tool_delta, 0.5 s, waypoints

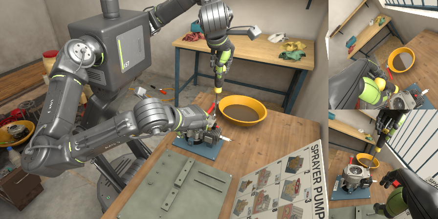R 72 435 481, 15 94 31, 83 -29 48, 46, tips 15 16 124, 24 77 126, 6 77 125, -10 40 66, -21 39 59. L 188 327 639, -1 100 1, -53 0 -84, 24, tips 16 -27 124, 21 -63 126, 3 -68 126, -12 -59 122, -28 -62 109. Base. Camera 1476, -1 60 80, 100 2 0

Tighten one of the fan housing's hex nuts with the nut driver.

R500500500500500500501t500500500i500501500m500500500r500500500l500500500 L497499500501500606485t503462483i499523490m501514494r500499500l500500500 B500500500
